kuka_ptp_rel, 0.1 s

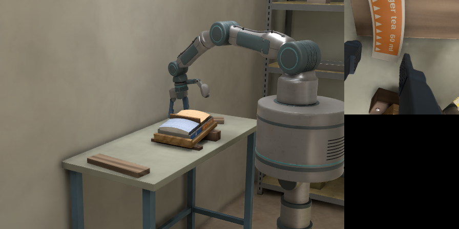R joints 1 76 51 -7 61 -121, 729 -34 48, -13 -10 -99, -82 -55 16, 68. Torso joints 304. Camera -1168 1606 704, 75 -61 -25, -63 -77 1

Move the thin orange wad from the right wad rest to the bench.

PTP_REL {A1 -0.12, A2 0.57, A3 -0.66, A4 0.02, A5 0.09, A6 0.10}
